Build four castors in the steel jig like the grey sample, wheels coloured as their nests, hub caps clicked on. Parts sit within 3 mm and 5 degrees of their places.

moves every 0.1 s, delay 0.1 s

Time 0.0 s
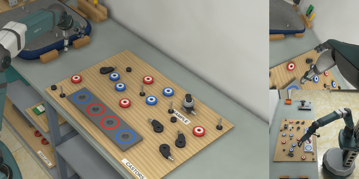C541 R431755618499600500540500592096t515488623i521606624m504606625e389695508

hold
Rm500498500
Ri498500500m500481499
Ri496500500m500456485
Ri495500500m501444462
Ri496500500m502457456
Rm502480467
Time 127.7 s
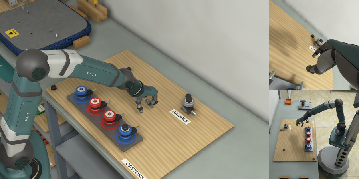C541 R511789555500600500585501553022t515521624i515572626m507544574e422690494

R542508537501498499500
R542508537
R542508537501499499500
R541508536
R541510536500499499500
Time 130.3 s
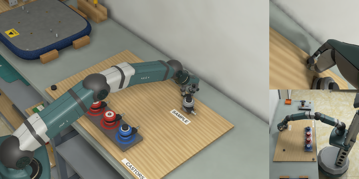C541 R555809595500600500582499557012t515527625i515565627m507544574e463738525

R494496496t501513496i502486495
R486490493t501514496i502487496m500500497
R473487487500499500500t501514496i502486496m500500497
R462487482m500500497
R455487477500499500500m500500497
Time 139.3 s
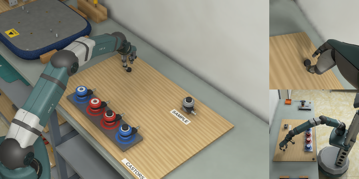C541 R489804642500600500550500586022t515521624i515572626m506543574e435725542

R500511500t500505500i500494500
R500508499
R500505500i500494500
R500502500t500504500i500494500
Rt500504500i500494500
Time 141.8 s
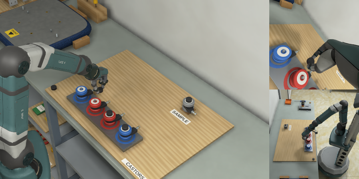C541 R459788580501600501555499584011t515528624i515563625m506545562e406687492

R492506482
R497506492
hold
hold
R500500500
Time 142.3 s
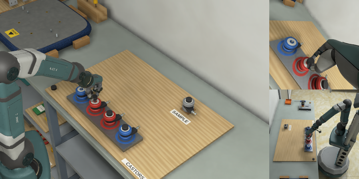C541 R455789571500600500556500583011t515528624i515563625m506545562e402686485

hold
R500502500
R501504500
R501506500
R501505500
R500504500500500500500
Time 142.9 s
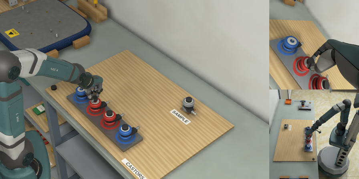C541 R455791571500600500556500583011t515528624i515563625m506545562e403686486

R500504500t501511497i501490497
R500503500t500504499i500497499
R500502500t500499500i500501500
R500501500t500497500i500503500
Rt500495500i500505500
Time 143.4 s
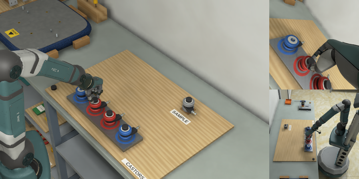C541 R455793571500600500556500583014t515526624i515565626m506545562e404686488

Rt500494500i500508500m500499505
Rt500497500i500506500m500499506
Ri500503500m500501507
R500499500m500500506
R500495500m500500506
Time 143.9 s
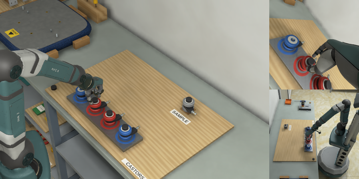C541 R455793571500600500556500583022t515521624i515572625m506544569e404686488

R500491499m500500502
R498491497t500501500m500500502
R496493495
R493495491
R492497489m500500501
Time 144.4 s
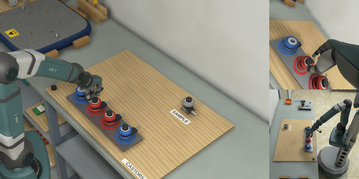C541 R454789570500600500556500583021t515522624i515572625m507544573e402686485

R493501490
R495504494
R498507497
R499509498
R499512498
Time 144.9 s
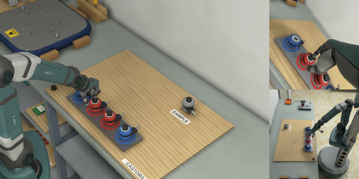C541 R452790566500600501556499583021t515522624i515571625m507544574e399685481

R498516497
R498517497
R498519496i500500501
hold
R499517496
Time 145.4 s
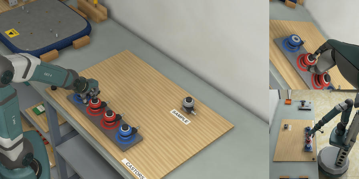C541 R452791567502600504556495583020t515522624i515571624m507544574e399685481

R500511497
R500503498
R501497499
R501492500i500499501
R501492500
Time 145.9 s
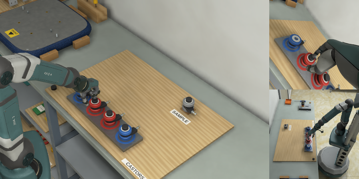C541 R452790566501600501556499583021t515522624i515572626m507544574e399685480

hold
Ri500500499
hold
R499499501t500499500i500501499
R494496506500498500500
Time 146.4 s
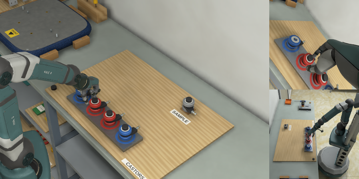C541 R452788566500600500556500583020t515522624i515571625m507544574e398685480

R487493513500495500500
R475496523500491500500
R466501531500487500500
R460506537500486500500
R457508539500486500500
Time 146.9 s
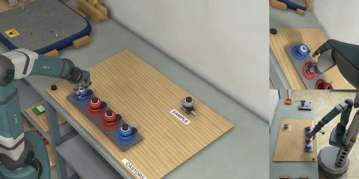C541 R439787578500600500541500591022t515521624i515572625m507544574e400685484

R457513539500486500500
R457517539501487500500
R457521538501488501500
R457522537501489501500
R458521536501490501500
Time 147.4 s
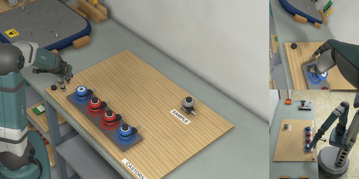C541 R420795595501600499521500598022t515521624i515572625m507544574e403687497

R462519533501491501500
R470515526501493500500
R479511518500495500500
R488506509
hold
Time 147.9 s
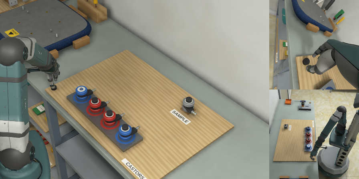C541 R406803609500600499508501600022t515521624i515572625m507544574e401692514

R498500500501500500500
hold
hold
R499505500
R499510500
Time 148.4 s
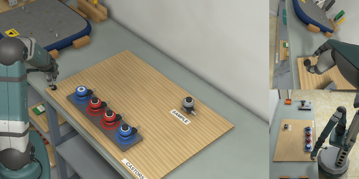C541 R405804609500600500508500600022t515521624i515572625m507544574e401693514

R500512500
R500511500t501505500i500496500
R500509499
R500506500i500496500
R500502500t500504500i500496500
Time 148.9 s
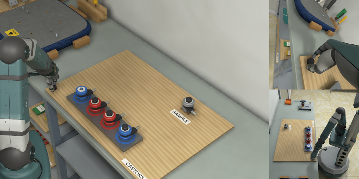C541 R405809609500600500508500600016t515525624i515569625m507544574e401694517

Rt500503500i500496500
Rt500503500i500496500
Rt500501500i500498500
R501499499t500504499i501496499
R504494497500501500500t500508498i501491498m500500497
R509488495500502500500t501512496i502487496
R519481490500505500500m500500497
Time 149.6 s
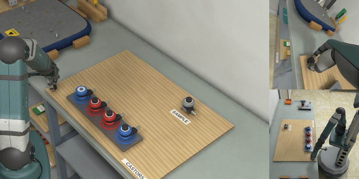C541 R406807608500600500509500600011t515529624i515565625m507544573e402693515

R528477485500507500500t501512497m500500497
R534473481500508500500m500500497
R537473479500509500500m500500497
R539473479500510500500t501513497i501489497m500500497
R540474479499510500500
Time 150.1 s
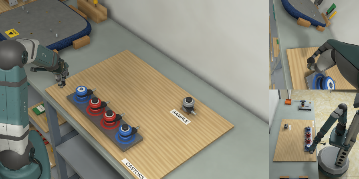C541 R419796601500600501520500598011t515529624i516564625m507544568e403689504

R539480479499510500500m500500497
R536488480500509499500
R528499485500507499500m500500497
R519506491
R510506496499502500500
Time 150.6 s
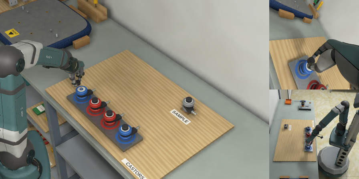C541 R436788592500600501536499593010t515529624i515565625m507544565e404687494

R504503498
hold
R501500499
hold
hold
R500502499
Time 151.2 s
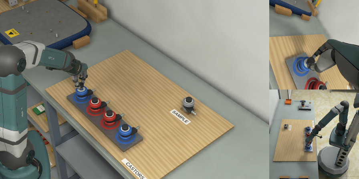C541 R439790590500600500538500593010t515529624i515565625m507544563e404687495

R500504498
R501505499
R501505500
R500504500
R500504499t501509498i501491498m500501499
